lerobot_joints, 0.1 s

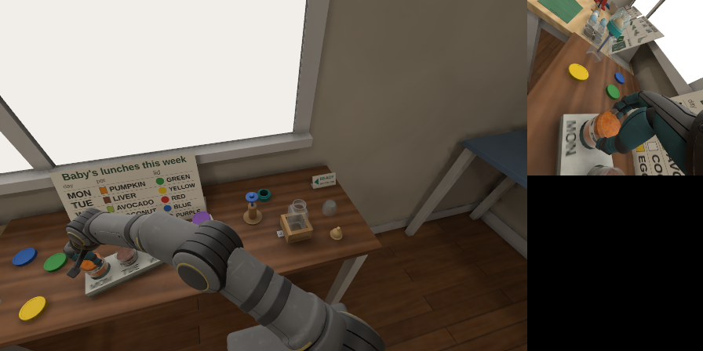R joints -46 58 13 53 -8 33 -5, 430 529 87, 0 0 -100, 50 87 0, 44, tips 13 11 105, 20 67 105, 6 68 105. Torso joints 501. Base. Camera 20 141 698, 71 -17 -69, -24 -97 0
{"j1.pos": -46.5, "j2.pos": 58.2, "j3.pos": 12.6, "j4.pos": 53.1, "j5.pos": -8.2, "j6.pos": 32.7, "j7.pos": -5.3, "grip.pos": 55, "thumb_x.pos": 13.2, "thumb_y.pos": 10.7, "thumb_z.pos": 104.6, "index_x.pos": 20.4, "index_y.pos": 67.2, "index_z.pos": 105.1, "middle_x.pos": 5.6, "middle_y.pos": 67.7, "middle_z.pos": 105.2, "t1.pos": 501.2, "forward.pos": 0.0, "left.pos": 0.0, "turn_left.pos": 0.0}

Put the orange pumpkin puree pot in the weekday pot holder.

{"j1.pos": -46.5, "j2.pos": 58.7, "j3.pos": 12.6, "j4.pos": 53.4, "j5.pos": -8.2, "j6.pos": 32.0, "j7.pos": -5.3, "grip.pos": 36, "thumb_x.pos": 14.7, "thumb_y.pos": 32.8, "thumb_z.pos": 100.6, "index_x.pos": 19.2, "index_y.pos": 57.0, "index_z.pos": 103.6, "middle_x.pos": 5.4, "middle_y.pos": 56.5, "middle_z.pos": 102.3, "t1.pos": 501.3, "forward.pos": 0.2, "left.pos": -0.2, "turn_left.pos": 0.0}
